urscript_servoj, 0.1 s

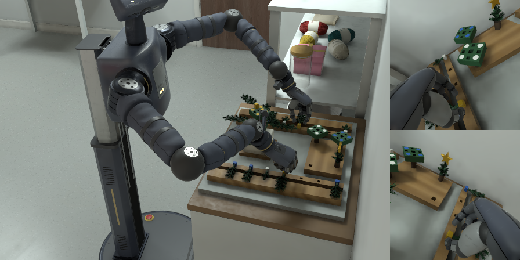R joints 73 45 -92 107 39 -59 91, 576 -125 78, 4 27 -96, 99 -15 0, 15, tips 15 25 125, 15 68 126, 7 43 75, -10 40 66, -22 39 60. L joints 92 44 -114 92 61 -36 61, 625 183 75, -2 -14 -99, -99 16 0, 14, tips 15 -26 124, 15 -68 126, 6 -43 74, -10 -40 66, -22 -39 59. Torso joints 726. Base. Camera 559 -1404 1100, -19 81 -56, 98 19 -5
servoj([1.2826, 0.7779, -1.6004, 1.8635, 0.6733, -1.0319, 1.5819]) # right
rq_move(214) # right
set_thumb([0.015, 0.025, 0.125]) # right
set_index([0.015, 0.068, 0.126]) # right
set_middle([0.007, 0.043, 0.075]) # right
set_ring([-0.010, 0.040, 0.066]) # right
set_little([-0.022, 0.039, 0.060]) # right
servoj([1.6047, 0.7601, -1.9961, 1.6054, 1.0672, -0.6347, 1.0649]) # left
rq_move(218) # left
set_thumb([0.015, -0.026, 0.124]) # left
set_index([0.015, -0.068, 0.126]) # left
set_middle([0.006, -0.043, 0.074]) # left
set_ring([-0.010, -0.040, 0.066]) # left
set_little([-0.022, -0.039, 0.059]) # left
set_torso([0.726])
set_base([0.000, 0.000, 0.0000])

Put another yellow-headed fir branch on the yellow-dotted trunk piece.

set_middle([0.006, 0.043, 0.074]) # right
set_ring([-0.010, 0.041, 0.066]) # right
set_little([-0.021, 0.040, 0.059]) # right
servoj([1.5748, 0.7546, -1.9944, 1.5928, 1.0362, -0.6196, 1.0819]) # left
rq_move(233) # left
set_thumb([0.015, -0.031, 0.124]) # left
set_index([0.015, -0.063, 0.126]) # left
set_middle([0.006, -0.044, 0.074]) # left
set_ring([-0.010, -0.040, 0.065]) # left
set_little([-0.021, -0.039, 0.059]) # left
set_base([0.000, 0.000, 0.0004])
